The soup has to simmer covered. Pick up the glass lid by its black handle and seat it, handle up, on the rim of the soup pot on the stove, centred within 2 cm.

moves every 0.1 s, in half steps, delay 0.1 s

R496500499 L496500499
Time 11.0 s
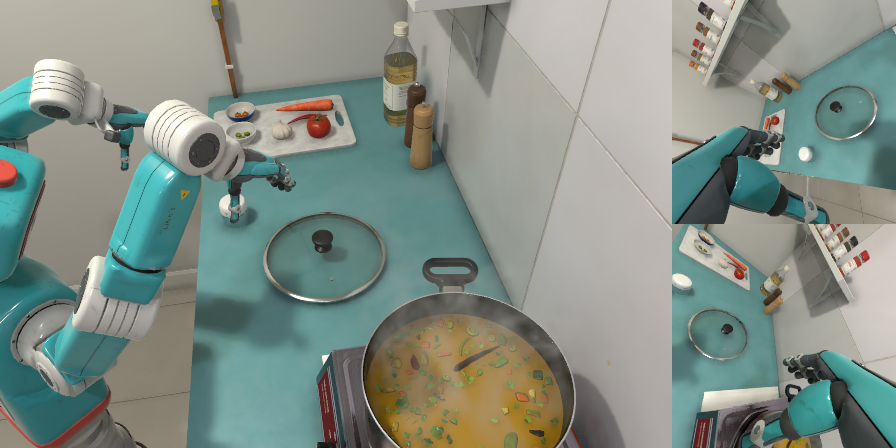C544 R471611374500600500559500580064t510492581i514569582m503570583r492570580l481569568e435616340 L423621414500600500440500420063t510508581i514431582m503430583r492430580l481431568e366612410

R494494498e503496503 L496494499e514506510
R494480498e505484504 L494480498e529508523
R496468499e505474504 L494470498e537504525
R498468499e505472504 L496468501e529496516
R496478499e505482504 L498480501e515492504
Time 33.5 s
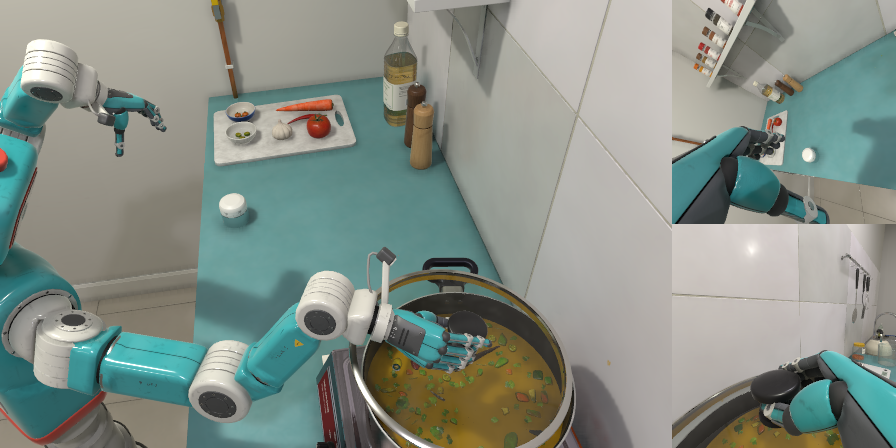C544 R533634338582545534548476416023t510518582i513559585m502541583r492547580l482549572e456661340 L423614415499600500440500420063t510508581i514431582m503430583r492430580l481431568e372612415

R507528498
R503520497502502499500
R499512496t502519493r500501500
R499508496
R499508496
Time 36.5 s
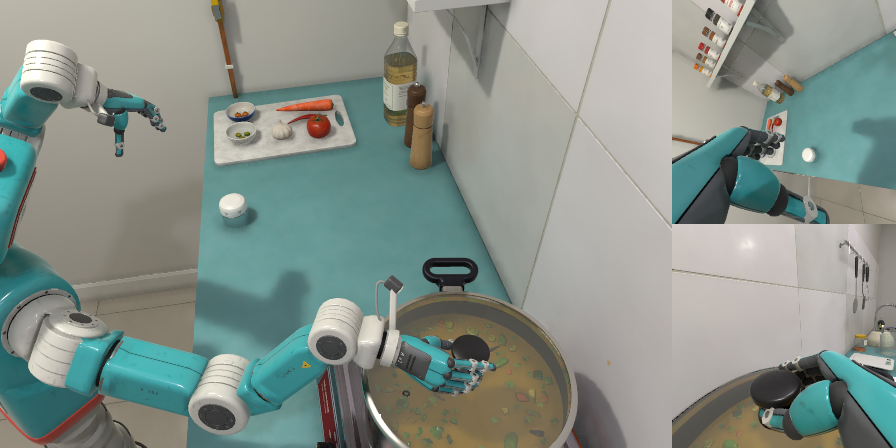C544 R535644338583543535547477415036t508510582i514561584m502549583r492554581l482556572e455667340 L423614414499600500440500420063t510508581i514431582m503430583r492430580l481431568e372612415

R496500501t502490500i500507498m501512499
Rt501498500i500506498m501504500
Ri500504499
R490498497t500493500i500504499m500509501r500509500l500506497
R476494489502500501500m500509500
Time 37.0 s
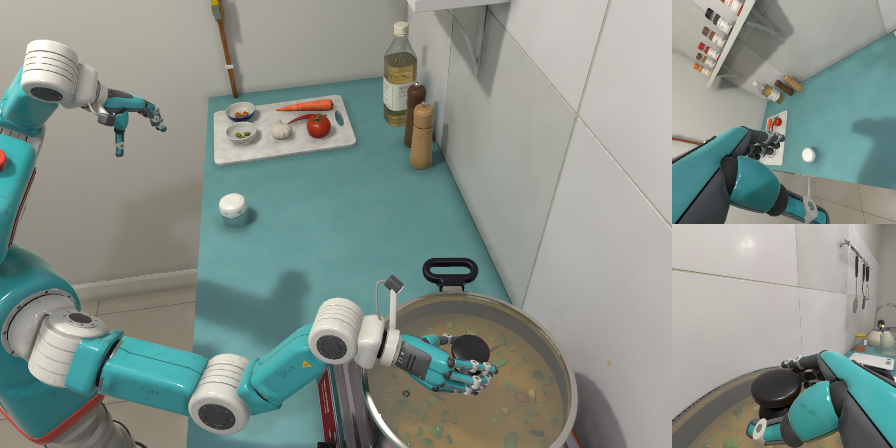C544 R535644338583544535547477415056t510499582i514567583m503563583r492563581l482563571e455668340 L423614415499600500440500420063t510508581i514431582m503430583r492430580l481431568e372612414

R459486482t500493499l500506497
R441470480
R426452482
R418438490
R418432496
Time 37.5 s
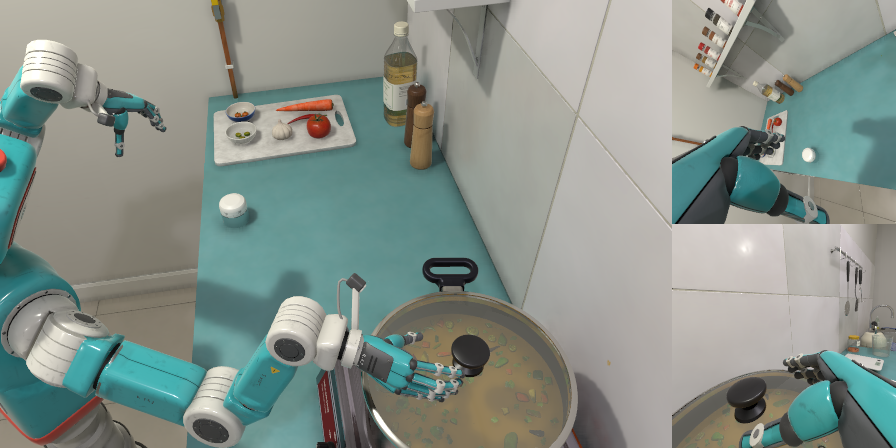C544 R520635334583544535547478415064t510493581i514569582m503570583r492570581l482568568e453670336 L423614414499600500440500420063t510508581i514431582m503430583r492430580l481431568e372612414

R427434501
R435442501
R448454500
R459464499
R477480500
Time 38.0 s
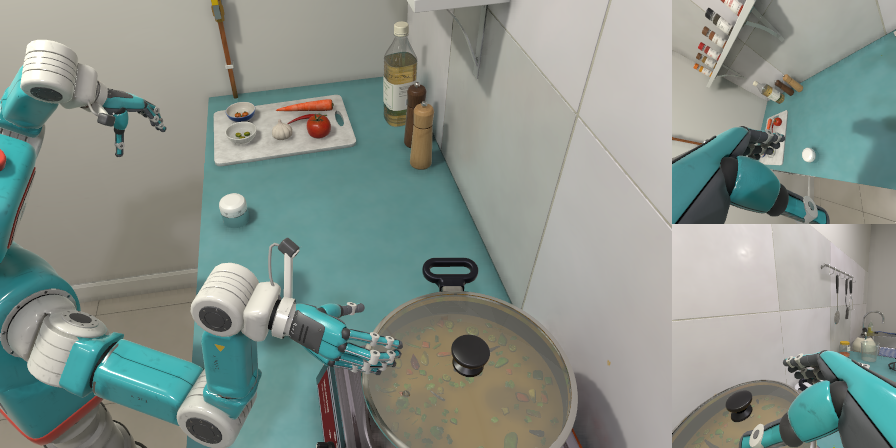C544 R505622334583544535547478415064t510493581i514569582m503570583r492570581l482568568e454662333 L423614415499600500440500420063t510508581i514431582m503430583r492430580l481431568e372612414

R490492499
R496498499
hold
hold
hold
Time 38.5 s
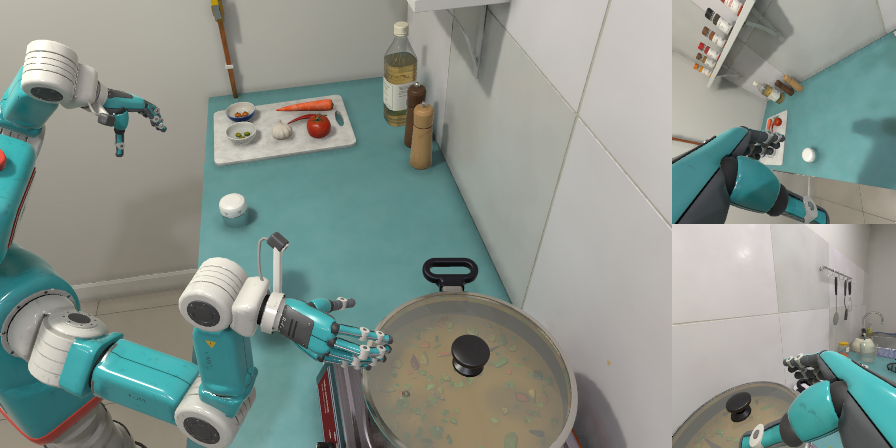C544 R504621334583544535548478415064t510493581i514569582m503570583r492570581l482568568e454661332 L423614415499600500440500420063t510508581i514431582m503430583r492430580l481431568e372612414

R498498499
hold
hold
hold
hold
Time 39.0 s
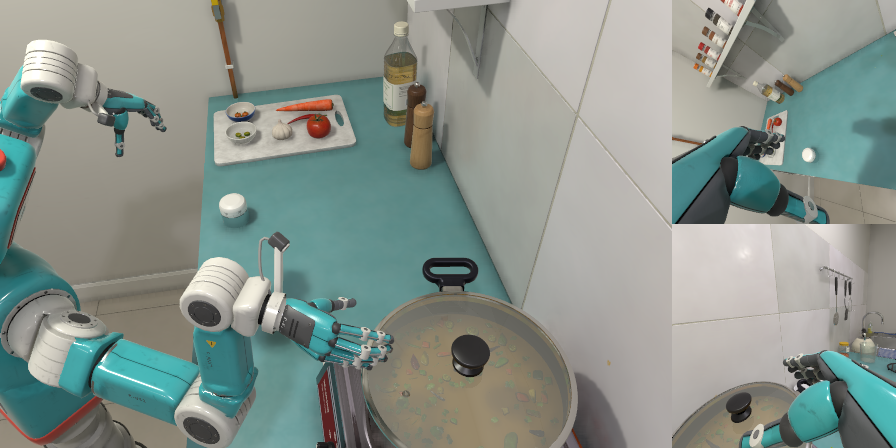C544 R504621334583544535548478415064t510493581i514569582m503570583r492570581l482568568e454661332 L423614415499600500440500420063t510508581i514431582m503430583r492430580l481431568e372612414

hold
hold
hold
hold
hold
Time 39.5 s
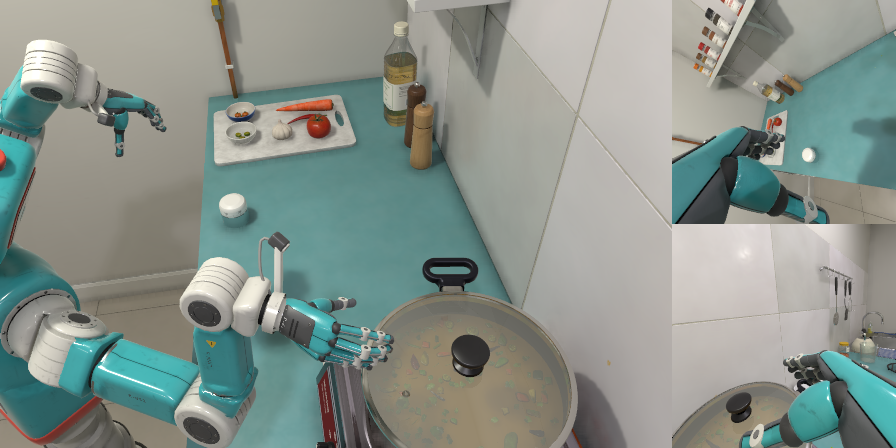C544 R504621334583544535548478415064t510493581i514569582m503570583r492570581l482568568e454661332 L423614415499600500440500420063t510508581i514431582m503430583r492430580l481431568e372612414

hold
hold
hold
hold
hold
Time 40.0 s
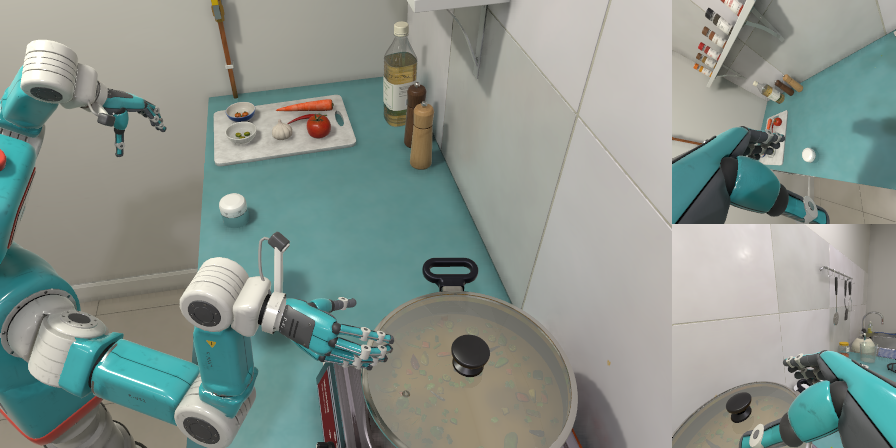C544 R504621334583544535548478415064t510493581i514569582m503570583r492570581l482568568e454661332 L423614415499600500440500420063t510508581i514431582m503430583r492430580l481431568e372612414

hold
hold
hold
hold
hold
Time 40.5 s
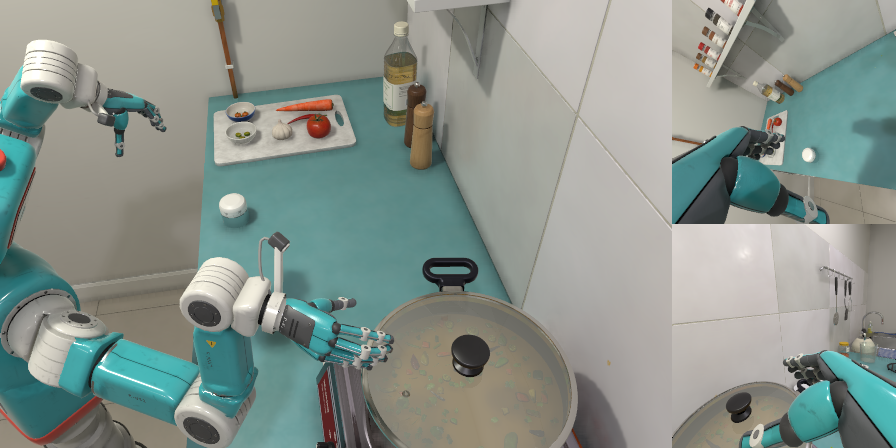C544 R504621334583544535548478415064t510493581i514569582m503570583r492570581l482568568e454661332 L423614415499600500440500420063t510508581i514431582m503430583r492430580l481431568e372612414

done
